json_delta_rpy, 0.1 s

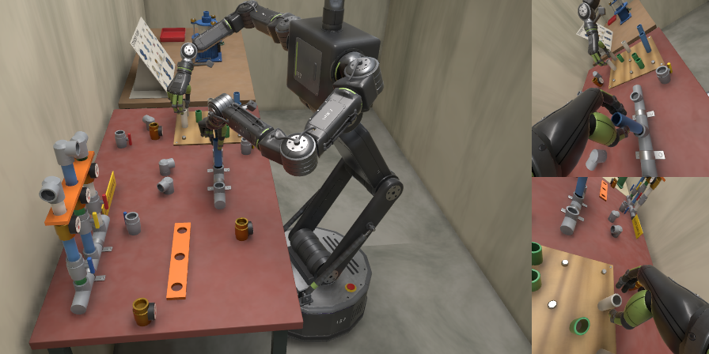R 397 -447 872, 0 1 -100, 70 71 1, 42, tips 15 18 124, 24 76 125, 6 75 125, -10 40 66, -22 39 60. L 396 -43 924, -3 -5 -100, 0 100 -5, 18, tips 15 -32 124, 23 -65 125, 6 -65 125, -10 -43 55, -22 -42 50. Base. Camera 820 1205 1702, -36 -74 -57, -91 42 2

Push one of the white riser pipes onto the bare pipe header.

{"right": {"position": {"x": 0.5, "y": -0.1, "z": -2.6}, "grip": 0.42, "thumb": {"thumb_x": -0.1, "thumb_y": 3.3, "thumb_z": 0.0}, "index": {"index_x": 0.0, "index_y": -1.2, "index_z": 0.0}, "middle": {"middle_x": 0.0, "middle_y": -1.2, "middle_z": -0.1}}, "left": {"position": {"x": 0.1, "y": 0.3, "z": -2.2}, "grip": 0.03}}
